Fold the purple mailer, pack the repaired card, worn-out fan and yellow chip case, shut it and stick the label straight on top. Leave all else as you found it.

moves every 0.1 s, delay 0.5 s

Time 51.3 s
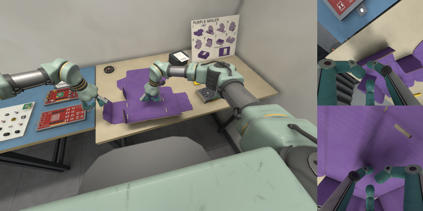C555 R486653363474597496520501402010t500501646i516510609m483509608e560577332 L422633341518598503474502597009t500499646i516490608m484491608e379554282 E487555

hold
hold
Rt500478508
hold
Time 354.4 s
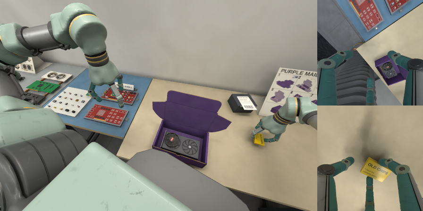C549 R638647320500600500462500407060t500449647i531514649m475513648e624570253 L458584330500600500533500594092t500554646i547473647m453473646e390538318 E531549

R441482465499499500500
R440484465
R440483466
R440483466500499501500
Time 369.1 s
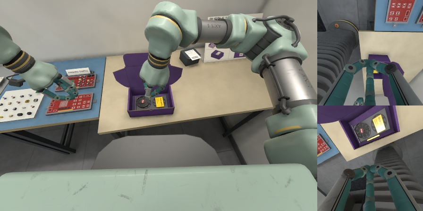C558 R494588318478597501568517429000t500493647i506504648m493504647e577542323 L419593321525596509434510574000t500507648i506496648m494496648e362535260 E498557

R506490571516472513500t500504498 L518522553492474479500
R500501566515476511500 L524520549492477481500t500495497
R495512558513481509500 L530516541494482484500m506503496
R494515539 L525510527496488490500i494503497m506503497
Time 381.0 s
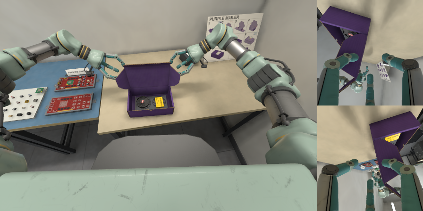C558 R528610378427568494457448426064t500460647i534520647m465520647e594572314 L449610372573568506446552567064t500540647i534480647m465480647e388555301 E498557

R487498484 L516498487
R486498484 L517498487
R486498485501499500500 L517499489
R487499487i500502500 L516499489501500499500
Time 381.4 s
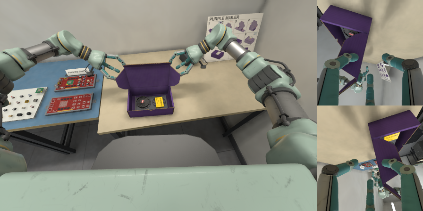C558 R526610376427568494457448426064t500460647i534520647m465520647e594573313 L451610370573568506446552567064t500540647i534480647m465480647e387555300 E498557

R491499490 Li499497500
Ri499505500 L507498495
L503498497500500500500i498495500
R499498498i499506500
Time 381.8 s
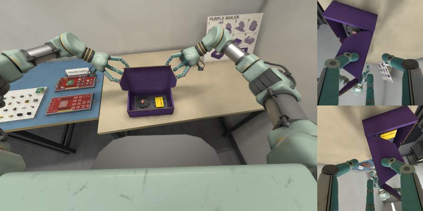C558 R521610372427568494457448426064t500460647i535518647m465520647e596575312 L456610367573569506446552567064t500540647i535482647m465480647e386555299 E498557

R499498498i499507500
Li497494500
R499501491502501501500i498507500 L504501491502499500500e499499500
R499505478506500501500 L507505478505499500500
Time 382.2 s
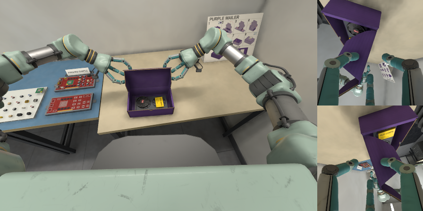C558 R519610369427568494458448425063t500460647i535516646m465520647e596576311 L459610365573568506447551567064t500540647i536483646m465480647e385555298 E498557

R499509468508500501500i498506500 L508508468507499500500i498495501
R500510465508500501500 L507510465508500500500
R501511469507500501500 L506511469507500500500
R501512474506500501500i499502501 L505512474507500501500
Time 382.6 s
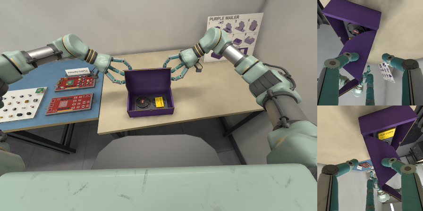C558 R519610369427568494458448425064t500460647i536519646m465520647e596576311 L459610365573568506447551567064t500540647i536481646m465480647e385555298 E498557

R501515477506500501500i499501501 L504514477506500501500m501499500
R501517478506500501500i499500501 L503516478506500501500i498499500
R502518479506500501500 L503518479506500500500
R503518481507500501500i499500500m502500499 L501518480506500500500m502499500
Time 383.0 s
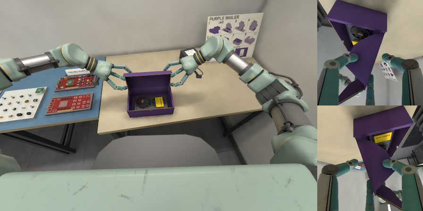C558 R518612361427568499458454421065t500460647i534523646m465520647e603581306 L461612356573568512446546571065t500540647i534478647m465481647e380555293 E498557

R504519483507500501500i499500500 L500519482506500500500i499500500
R505520485506500501500i499500500m503500499 L499520484506500501500
R505517489505500500500i499500500 L499517488505500501500m504500500
R503510493i499500500m504499500 L500511493i499500499m504501499
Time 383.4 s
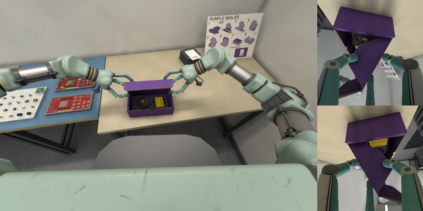C558 R519618353426567504459460418065t500460647i534522647m464520647e609586299 L462618349572567516446540574065t500540647i534478647m464480647e376557288 E498557

R501504496 Lm505502499
hold
Rm504498500
R500499499 L500499499i499500500m505503499
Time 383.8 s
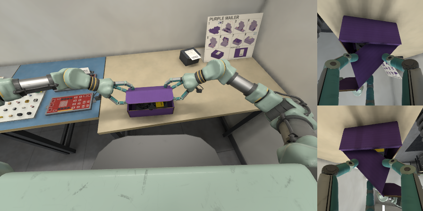C558 R520624349426566509459466416066t500460647i535521647m464521646e612590293 L462624344572566521446534577066t500540647i534479647m463479647e373560285 E498557

L498496499
Ri498500499m504498499 L488480503m505503499
L477462509i498500500
L476444517501499500500m501501500
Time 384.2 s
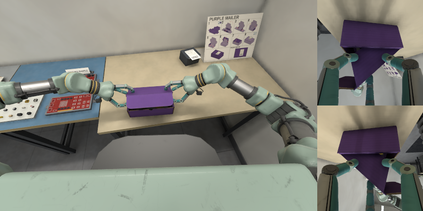C558 R520626348426566510459467415065t500460647i535520647m464521647e613592291 L462626343572566522446533577066t500540647i535479646m464478647e372561284 E498557

L485440524499499502500i499500500m498499501
Rm505498500 L506453531494495508500i501500500m497499501
L524473537488491516500e539460553
L538496538485486523500e557457567
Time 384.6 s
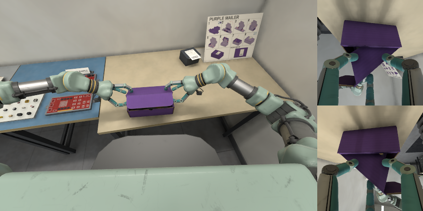C558 R520626348426566510459467415065t500460647i535520647m465521647e613592291 L459624343572566522445533577063t500540647i535480646m468481646e372560283 E498557

Rm505499499 L544511537484483527500e573459571
L547521534486481528500e585466568
Ri498501500 L547527531487481527500
L542537520491484522500
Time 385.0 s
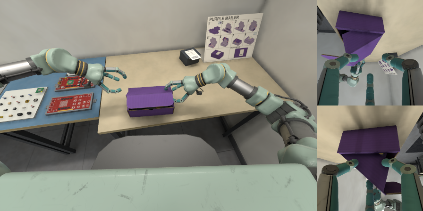C557 R520626348426566510459467415064t500460647i535519646m465519647e614592292 L456607352568570522442533574063t500540647i534480646m466481647e371552283 E498557

L534545508494489516500
L521538499497494509500
L509521497
hold
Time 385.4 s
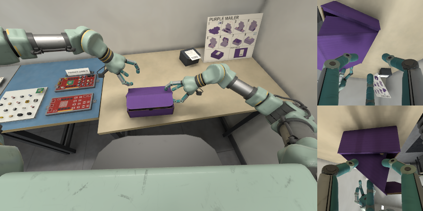C558 R520627347426566510459467415064t500460647i535520646m465520647e613592291 L469612364540590517421525556064t500540647i535480646m466481647e392539304 E498557

L499500498
hold
Ri498501501
Rm504500500
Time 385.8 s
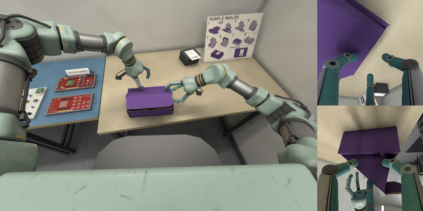C558 R520627347426566510459467415064t500460647i535520646m465520647e613592291 L479625367521597514411513544064t500540647i535480646m466480647e415539317 E498557

hold
L498499498
Rm503501500 Li500500501
hold
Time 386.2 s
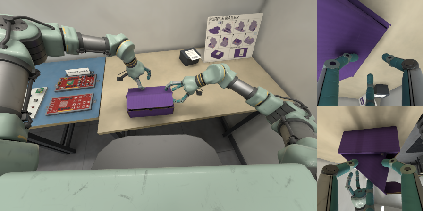C558 R520627347426566510459467415063t500460647i535520646m466519646e613592291 L480626367521597515411513544064t500540647i534480646m466480647e417540318 E498557

hold
Ri499501499m503501499
Li502500500
hold
L499499499
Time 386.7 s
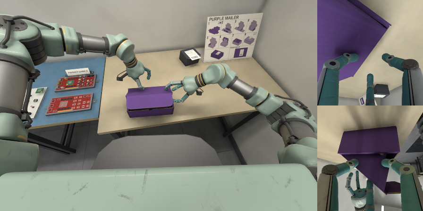C558 R520627347426566510459467415063t500460647i534520647m466519647e613592291 L479626367521597514411513544063t500540647i534480646m466480647e416540318 E498557

R509492499501500499500t500492500i507505500m495505500
R527480499502498497500t500484500i516511500m486511500
R540466493503495491500t500481500i522514499m480514499 Li502501500
R540455480506490483500i515508499m486507500
R531450466507485475500i506502500m493502500
R521450457507481471500i499498500 Li503500500
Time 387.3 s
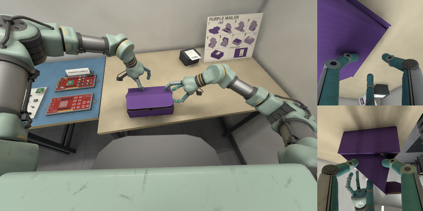C558 R520627347426566510459467415064t500460647i534520646m466520646e613592291 L479626367521597514411513544063t500540647i534480647m466480647e416540318 E498557

R506458453506479469500m500499500
R486470451504477469500 Li503499500
R468483450503476469500
R455492450501476469500
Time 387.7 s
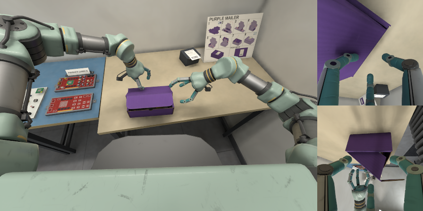C558 R530618345431572509461473412104t500442647i553532646m449532646e620583289 L479626367521597514411513544063t500540647i534480647m466480647e416540318 E498557

R447498452500477471500
R442502455498479475500 Li503498500
R438507463498484481500
R436513474498490488500 Li503499501
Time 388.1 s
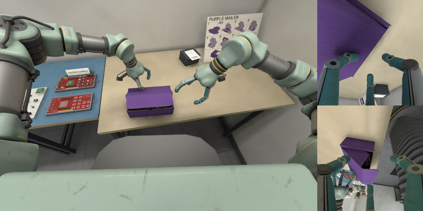C558 R535605331457590503476491403105t500440647i552530646m448530646e620566296 L479626368521597515411513544063t500540647i534481646m466480647e416540318 E498557

R445514484
R465510492
Li504500501
hold
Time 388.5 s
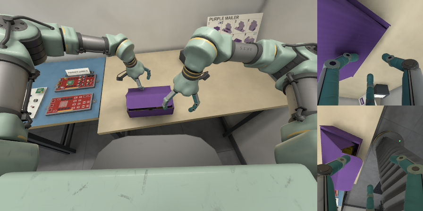C558 R520604315490599495500495400104t500440647i552530646m448530646e595554316 L479626367521597514411513544063t500540647i534480646m466480647e416540318 E498557

hold
hold
R502508496
R502518494 Li504499501
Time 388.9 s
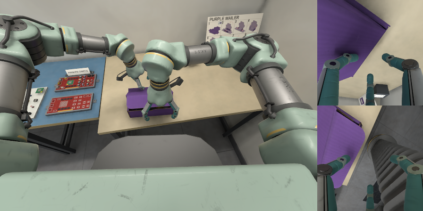C558 R502608308501600493508493401104t500440647i552530646m448530646e570554324 L479626367521597514411513544063t500540647i534479646m466480647e417540318 E498557

R502526495502500501500
R501527499504500501500
R500526503507500501500 Li505499500
R500525506510500501500
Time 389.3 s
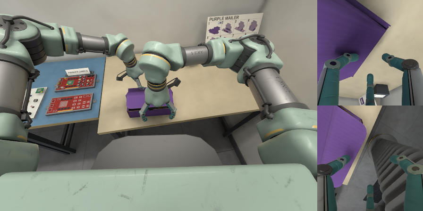C558 R501609308501600493508493401104t500440647i552530646m448530646e569555324 L479626367521597514411513544063t500540647i534481647m466480647e416540318 E498557

R500524509510500501500
R499521511510500501500 Li503499500
R499518513510500501500 Li502500500
R499515513511500501500 Li501500500
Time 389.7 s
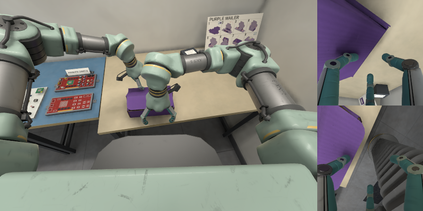C558 R502616308500600495508495400104t500440647i552530646m448530646e570559324 L479626367521597514411513544064t500540647i535480647m466480647e417540318 E498557

R499510509t500496499
Li500499500
Rt500494499 Li499500500
Rt500493500
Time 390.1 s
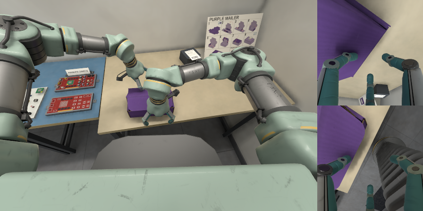C558 R501624311499600506508506401103t500442647i552530646m448530646e570563324 L479626367521597514411513544065t500540647i537480647m466480647e417540318 E498557

Rt500493500 Li499500500
Rt500493500 Li499499500
Rt500493500
R500502502502500500500 L501500497
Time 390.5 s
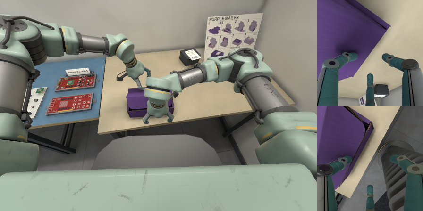C558 R501628315498599515508515402102t500444646i552530646m448530646e569564324 L479626367521597514411513544065t500540647i537480647m466480647e417540318 E498557

R499507506504500501500 L501502495
R499509508505500501500 L501503495
R499507506 L501503496
R499506503503500500500 L501503497i503498501
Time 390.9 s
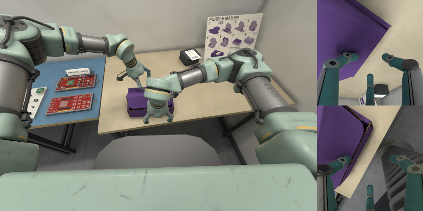C558 R501628315498599516508516402103t500441646i552530646m448530646e569564324 L479626367521597514411513544064t500540647i535480646m466480647e417540318 E498557

R499509500504500500500 L501506496
R500512498504500500500 L501508496i504497502
R500512496e497503500 L501510496
R500509494e498499501 L501511497i505496502
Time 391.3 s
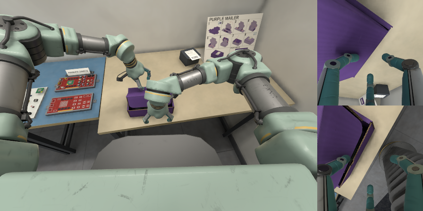C558 R501630316498598519508519402104t500440647i552530646m448530646e569565323 L479626367521597515411513544062t500540647i533481646m466480647e417540318 E498557

R500505494e498498501 L501511497i507496502
R500502495 L501510497
L500509497i510496503
Li512496503
